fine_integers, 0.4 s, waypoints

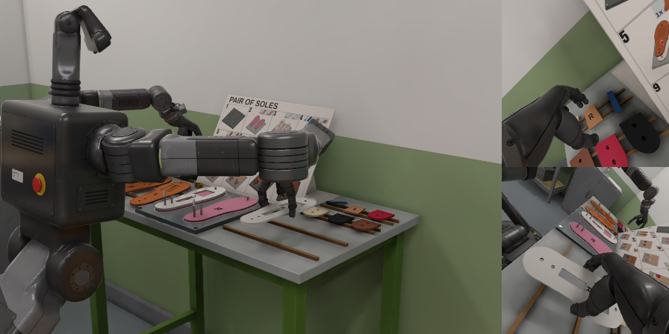R 442 -284 70, -1 -1 -100, 0 100 -1, 74, tips 15 2 125, 24 90 125, 6 92 125, -10 42 57, -22 41 51. L 679 331 75, 0 -1 -100, -100 6 0, 64, tips 15 -8 124, 24 -86 125, 6 -87 125, -10 -41 66, -22 -39 60. Base. Camera -690 -1274 582, 70 67 -26, 69 -72 -1
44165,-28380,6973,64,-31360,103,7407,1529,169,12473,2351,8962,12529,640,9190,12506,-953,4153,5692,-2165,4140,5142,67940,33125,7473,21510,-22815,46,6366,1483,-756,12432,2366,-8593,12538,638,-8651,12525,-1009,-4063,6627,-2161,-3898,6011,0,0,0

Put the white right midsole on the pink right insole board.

44526,-18076,8049,-84,-31510,31,6000,1601,2253,12467,2270,7839,12534,629,8067,12416,-1054,4240,5602,-2135,4146,5118,70339,34113,5638,22695,-21766,35,6346,1495,-727,12431,2353,-8562,12537,558,-8637,12525,-1015,-4063,6636,-2135,-3900,6018,-42,-37,-3
